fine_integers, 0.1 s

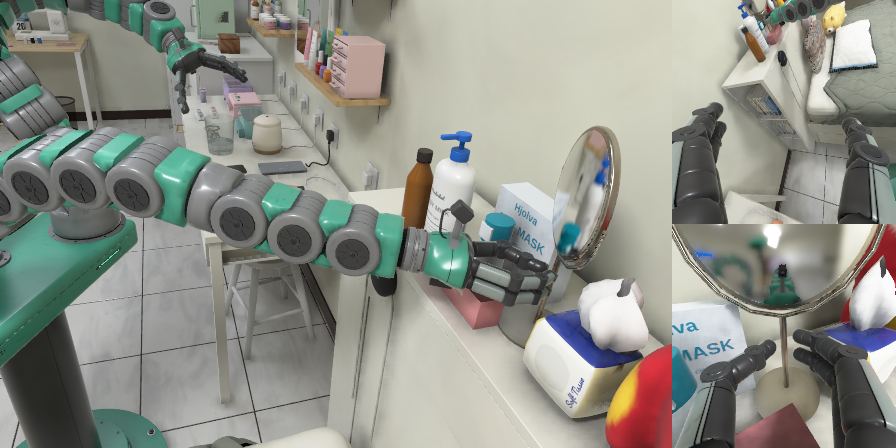R 1051 -180 541, 100 4 -5, 4 -100 1, 18, tips 0 -17 145, 12 18 146, -12 18 146. L 402 266 589, 76 -48 -45, -65 -63 -43, 126, tips 0 75 145, 12 -74 147, -12 -74 147. Camera 879 -739 894, -15 85 -50, 97 21 7
105066,-17961,54097,-22581,-512,-21508,1785,0,-1731,14487,1152,1758,14600,-1151,1770,14608,40159,26617,58934,22835,-13321,16347,12610,0,7510,14547,1151,-7408,14654,-1152,-7408,14654

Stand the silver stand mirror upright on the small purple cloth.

105903,-17977,54168,-22508,-487,-21585,1556,0,-1565,14572,1152,1603,14694,-1151,1514,14701,40146,26639,58931,22829,-13323,16339,12610,0,7515,14544,1152,-7407,14654,-1151,-7407,14654
